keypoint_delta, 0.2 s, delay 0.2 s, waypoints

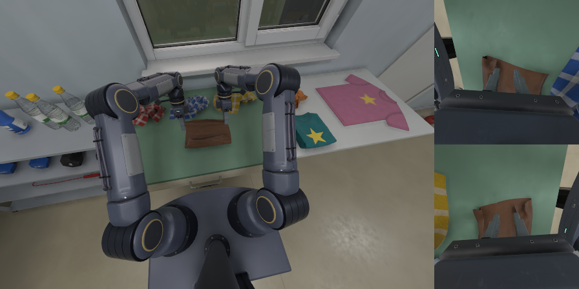R 46 609 494, 7 91 -41, 14 -42 -90, 30. L -175 608 455, 7 91 -41, -16 42 89, 30. Base. Head -10 60. Camera 1432, 0 87 49, 100 0 0

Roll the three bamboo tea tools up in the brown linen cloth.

R506489497492506557490528549 L502489506490507554491528547 B500500500
